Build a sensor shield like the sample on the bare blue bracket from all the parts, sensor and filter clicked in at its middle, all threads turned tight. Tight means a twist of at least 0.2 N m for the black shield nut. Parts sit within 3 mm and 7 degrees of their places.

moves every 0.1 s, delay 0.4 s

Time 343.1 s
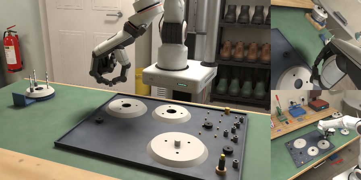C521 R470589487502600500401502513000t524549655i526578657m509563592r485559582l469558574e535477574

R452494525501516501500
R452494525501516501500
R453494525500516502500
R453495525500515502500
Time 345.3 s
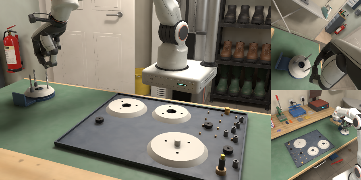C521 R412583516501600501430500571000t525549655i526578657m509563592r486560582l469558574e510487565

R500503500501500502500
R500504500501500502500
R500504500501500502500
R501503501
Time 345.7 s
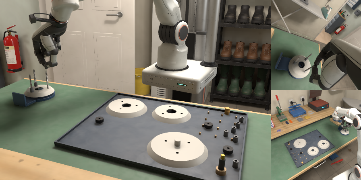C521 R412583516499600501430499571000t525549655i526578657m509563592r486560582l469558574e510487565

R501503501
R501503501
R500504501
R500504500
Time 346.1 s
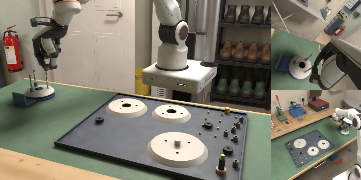C521 R412585516497600502430496571000t525549655i526578657m509563592r486560582l469558574e510488564

hold
R501500501
hold
hold
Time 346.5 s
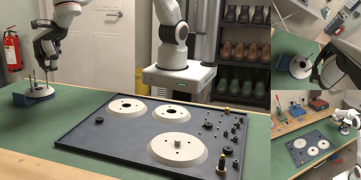C521 R411587516497600502430496571000t525549655i526578657m509563592r486560582l469558574e509488563

hold
R501509500
R501518500
R501526501
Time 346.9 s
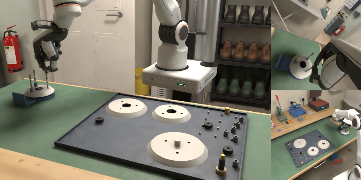C521 R412588516497600502430496571000t525549655i526578657m509563592r486560582l469558574e509488563

R501528501
R501525501
R501519501
R500509501t500504498
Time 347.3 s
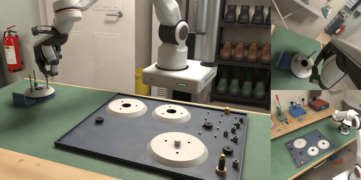C521 R412595516497600502430496571000t525549655i526578657m509563592r486560582l469558574e508490562

hold
hold
hold
Rt500502499i501497498
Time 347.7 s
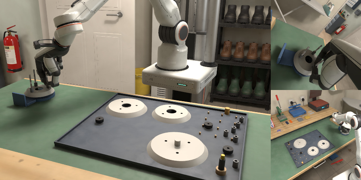C521 R412603516497600502430496571000t525549655i526578657m509563592r486560582l469558574e505492560

Rt500501500i500499500
Rt500499500i500501500
Rt500499500
Rt500498500i500502500
Rt500498500i499503500
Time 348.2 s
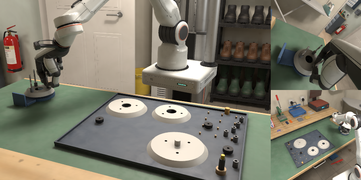C521 R412603516497600502430496571000t525549655i526578657m509563592r486560582l469558574e505492560

Rt500494500i499507500m500499502r500499502l500499502
Rt500496500i499508499m500501505r500500504l500500504
Rt500498500m499500509r500499505l500499505
Rt500502500i500502499m499500508r500500505l500499505
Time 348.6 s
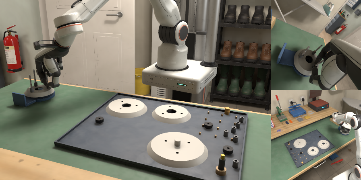C521 R412603516497600502430496571003t525547655i526580658m509563592r486560582l469558574e505492560

Rm500498505r500500505l500499503
R501498501m500499505r500500503l501500502
R501496501m500500503r500500503l501500502
R501486500m500500503l501500502
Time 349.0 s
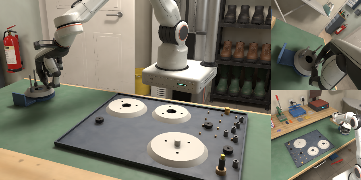C521 R412603516497600502430496571011t525543655i525589657m509563599r486559586l469557579e506492560

R501475500r500499502l500500502
R501463501r500499502l500499502
R500457501l501499501
R500462501r500499502l501499501
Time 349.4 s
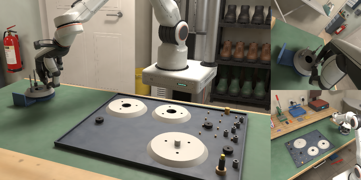C521 R412602516497600502430496571009t525545655i525589657m509562604r486559591l469557582e506491560

R501473501r500499501
R501487501
R500495500
hold
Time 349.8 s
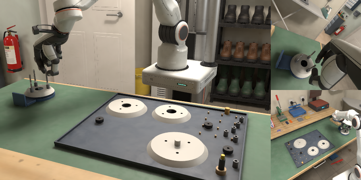C521 R412586516496600502430496571008t525545655i525589657m509561605r486558593l469556584e510488564

R501500501
hold
Rt500495506i499506508m499500506
Rt500480517i497525519m498505529
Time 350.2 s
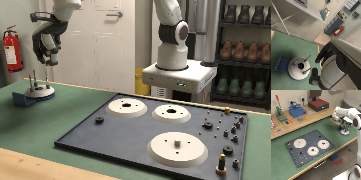C521 R412581516497600502430496571008t525545655i525589657m509561605r486557594l470555584e510487565

Rt498458522i503545521m497535560
Rt499452515i506545512m498569564
Rt499463504i506530501m501580540
Rt498481498i507510499m503554512
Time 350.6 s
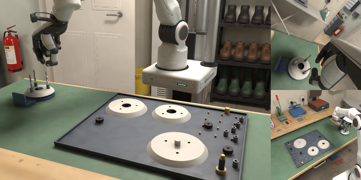C521 R412581516497600502430496571013t525542658i524593662m509561609r486557594l470555584e511487565

Rt498491498i505506499m503525500
hold
hold
R509496493500497500500t500504501i500498500m500497500
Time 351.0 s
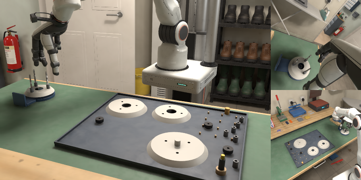C521 R412581516497600502430496571126t523491677i529643679m507635679r486557594l470555584e511487565

R519493484500493501500t500509501i500491501m500491500
R530494474500489501500t500514501i500489500m500488500
R537498467499486501500t500513500m500488500
R541500463499484501500t500511500i500493499m500488500
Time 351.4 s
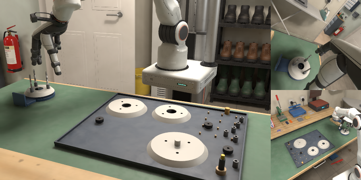C521 R412581516497600502430496571136t521485675i534647677m509649678r486557594l470555584e511487565

R542501463500483500500t500511500i500489500m500488500
R542502463500483500500t500513500i500488500m500488500
R542503463499483500500t500512500i500489500m500488500
R541502464499484500500t500510500i500489500m500488500
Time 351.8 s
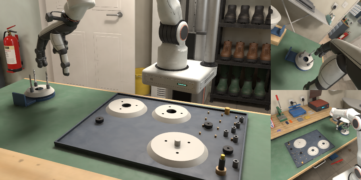C521 R425580503495600501418495557113t522501677i533635678m509635678r486557594l470555584e520483565

R541502464499484500500t500509500i500488500m500488500
R542503463499484500500t500509500i500488500m500488500
R541502463499484500500t500509500i500488500m500488500
R541502463499483500500t500509500i500488500m500488500
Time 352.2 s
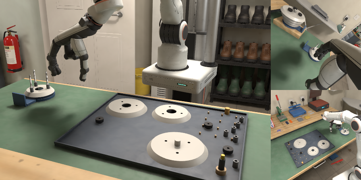C521 R443581487493600501406494535083t522515677i533621678m509620678r486557594l470555584e527482565

R541503463499483499500t500509500i500488500m500489500
R541503463499483499500t500510500i500495500m500494500
R541502463499483500500t500499500m500499500
R540502463499484500500t500505499i500496499m500496499r500500499l500500499
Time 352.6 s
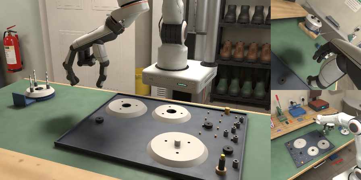C521 R461583470492600499401492511057t522526677i533605678m509604678r486557594l470555584e532482563

R540502463499484500500t500502500i500497500m500499500r500500499l501500500
R540503463499483500500t500505499m500498499
R541502463499483500500t501512497i500495499m500495498r500501497l501501498
R541502463499483500500t500501500i500499500m500499500r500500501l500500501
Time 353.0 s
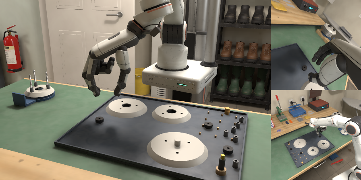C521 R479584454492600498401492486043t522533677i533598678m509597678r486557594l470555584e536483558

R540502463499483500500i500501500m500502501l500500501
R540502463498483499500t499495502
R540502463498483499500
R540501463499483500500
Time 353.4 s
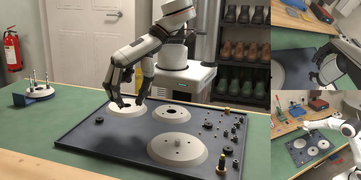C521 R497586437492600496408491462028t522542675i533592677m509592676r486558592l470556583e540487552

R540502463499484500500
R540502462498484500500
R539502463498483500500
R539501464498483500500
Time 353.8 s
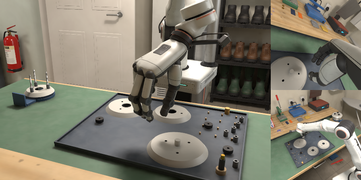C521 R515587421493600494420491440035t522538677i533595678m509595678r486557594l470556585e544491545

R537501465498485500500
R529501472498488500500
R520500480499491499500
R510499489499495499500
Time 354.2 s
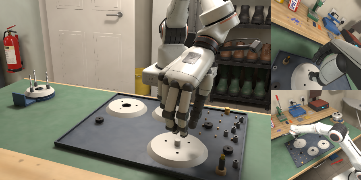C521 R533589404493600493438490422035t522538677i533595678m509595678r486557594l470556585e548499536

R502498497498498499500
hold
hold
hold
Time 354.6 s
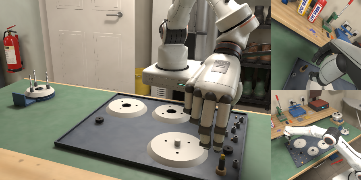C521 R545590393494600492451490413035t522538677i533595678m509595678r486557594l470556585e551506530

hold
R498499501
hold
R498499501
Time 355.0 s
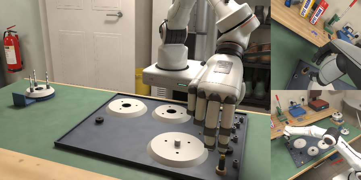C521 R545590393495599491452489413035t522538677i533595678m509595678r486557594l470556585e550505531

hold
hold
hold
R504508499t500506500i500495500m500495500
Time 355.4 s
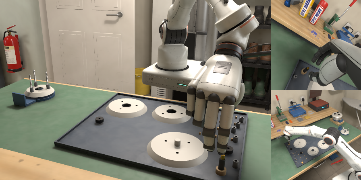C521 R544590392495599491452489413035t522538677i533595678m509595678r486557594l470556585e550505531

R508518498
R507524498t500506500i500495500m500495500
R504520499t500505500i500495500m500495500
R502511501t500504500i500495500m500495500
R501502501t500504500i500495500m500495500
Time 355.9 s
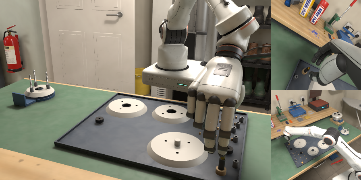C521 R546594392495599491452489413028t522542677i533591678m509592678r486557594l470556585e551507529

Rt500505500i500495500m500495500
Rt499505500i500495500m500495500
Rt499505500i500495500m500495500
Rt500505500i500495500m500495500
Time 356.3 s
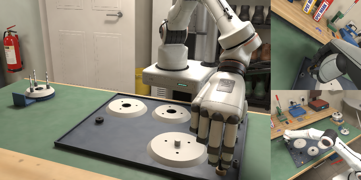C521 R547600391495599491452489413017t522547677i533585678m509586678r486557594l470556585e552509528

Rt500505500i500495500m500495500
Rt500501500i500499500m500499500
Rt501510496i499495498m500496497r500500498l500500499
Rt502520492i498491496m499492495r500500496l501500496
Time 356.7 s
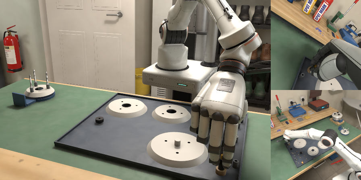C521 R547600391495599490452489413006t521552677i534580678m509580678r486557594l470556585e552509527

Rt503526490i497488495m499488494r500500496
Rr500500496l501501496
Rr500500496l501501496
Rr500500496
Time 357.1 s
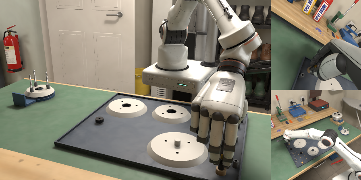C521 R547600391495599491452489413002t521554676i534578678m509579678r486557592l470556583e552509527

Rr500501496l500501497
Rr500501496l500501497
hold
Rr499501496l500501497
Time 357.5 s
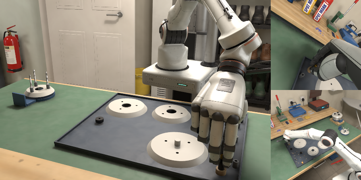C521 R547600391495599491452489413001t521555676i533578678m509578677r486557587l470557578e552509527

hold
hold
R499486502r500502498l500501498
R496474505
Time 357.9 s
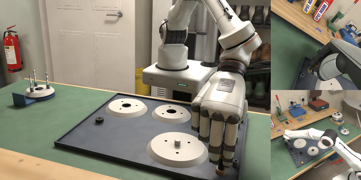C521 R547600391495599491452489413001t521555676i533578678m509578677r486558583l470558575e552509527

R483470515
R470480526r499502499
R463486532
R460490536
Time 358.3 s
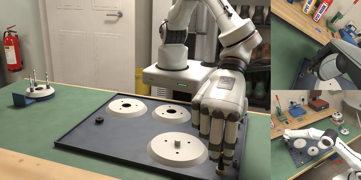C521 R547594392495599490452489413001t521556676i533578678m509578677r486560580l469559572e551507529

R459493536
R458495536
R458495536
R459496536
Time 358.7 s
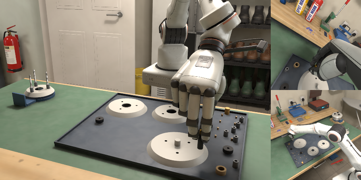C521 R532588404495599490452488413001t521556676i533578678m509578677r485561579l469559572e545495541

R459496536
R459497536
R459496535
R459497536
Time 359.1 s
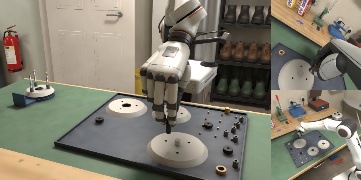C521 R514586419495599490452488413001t521556676i533578678m509578677r485561579l469559572e539486553

R459497536
R459497536
R459496535
R459496536
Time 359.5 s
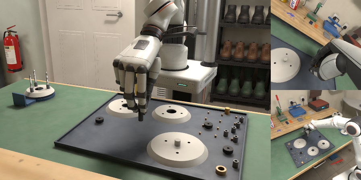C521 R497585434495599490452489413001t521556676i533578678m509578677r485561579l469559572e535481563

R459497536
R459497536
R459497536t502523492
R459497536
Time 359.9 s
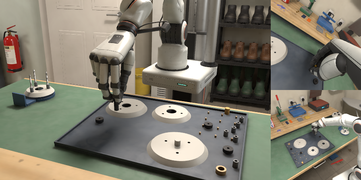C521 R479584450495599490452489413001t521556676i533578678m509578677r485561579l469559572e532478572

R459497536
R460497535
R459498536
R459498536
